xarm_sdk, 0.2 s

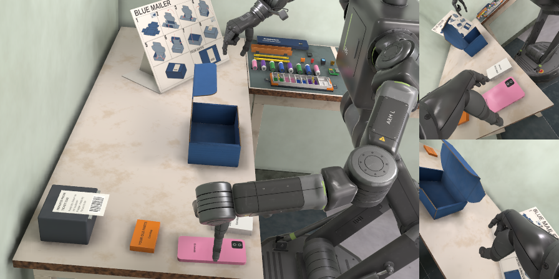R 368 -293 1002, 15 7 -99, 89 42 17, 34, tips 15 13 124, 15 80 125, 6 44 75, -10 40 66, -22 40 59. L 410 465 882, -3 -3 -100, -2 100 -3, 94, tips 15 8 124, 21 -101 126, 4 -101 126, -12 -102 122, -27 -99 105. Base. Camera 479 1308 1694, -3 -84 -55, -100 -2 9
right.set_servo_cartesian([368.0, -292.5, 1002.0, 170.4, 0.0, 115.0])
right.set_gripper_position(303)
right.move_thumb(14.5, 12.9, 124.1)
right.move_index(14.9, 80.4, 125.2)
right.move_middle(5.9, 43.9, 74.5)
right.move_ring(-10.0, 40.2, 65.7)
right.move_little(-21.5, 39.5, 59.3)
left.set_servo_cartesian([410.0, 465.3, 881.7, -178.2, -1.5, -179.2])
left.set_gripper_position(836)
left.move_thumb(14.9, 8.1, 124.2)
left.move_index(21.4, -101.3, 125.7)
left.move_middle(4.2, -101.2, 125.6)
left.move_ring(-12.2, -102.3, 122.0)
left.move_little(-27.5, -99.3, 105.0)
base.move(0.0, 0.0, 0.0)

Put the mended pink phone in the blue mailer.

right.set_servo_cartesian([368.0, -292.7, 1001.9, 170.3, 0.0, 115.0])
right.set_gripper_position(302)
right.move_thumb(14.6, 12.3, 124.1)
right.move_index(14.5, 80.0, 125.4)
right.move_middle(5.9, 43.9, 74.8)
right.move_ring(-10.1, 40.3, 65.3)
right.move_little(-21.1, 39.6, 59.1)
left.set_servo_cartesian([409.8, 462.4, 876.5, -178.2, -1.5, -179.1])
left.move_thumb(14.9, 8.2, 124.7)
left.move_index(21.3, -101.3, 125.8)
left.move_middle(4.2, -101.4, 125.5)
left.move_ring(-12.1, -101.6, 121.6)
left.move_little(-27.7, -101.1, 104.5)
base.move(0.0, -0.1, 0.0)
